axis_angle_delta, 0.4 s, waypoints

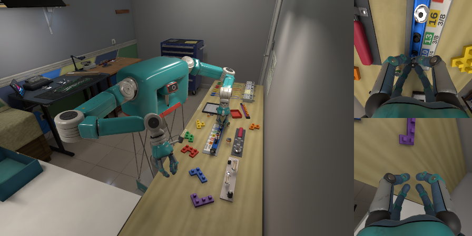R 425 -404 167, 45 -13 -88, 20 -95 24, 22, tips 0 -18 123, 17 0 123, 0 17 123, -18 0 123. L 378 216 60, 0 0 -100, -40 -92 0, 17, tips 0 16 123, 14 0 122, 0 -14 122, -14 0 122. Base. Camera 775 -812 745, -51 68 -52, 80 59 -2

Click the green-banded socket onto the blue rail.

right position: -0.1 0.0 0.1; rotation: -0.19 -0.98 -0.03 0.1; gripper: 2.2; thumb: 0.0 0.0 0.0; index: 0.0 0.0 0.0; middle: 0.0 0.0 0.0; ring: 0.0 0.0 0.0
left position: 0.7 2.5 1.6; rotation: 0.01 -0.13 -0.99 14.6; gripper: 4.6; thumb: 0.0 1.3 0.1; index: 1.5 0.0 0.2; middle: 0.0 -1.6 0.1; ring: -1.5 0.0 0.2
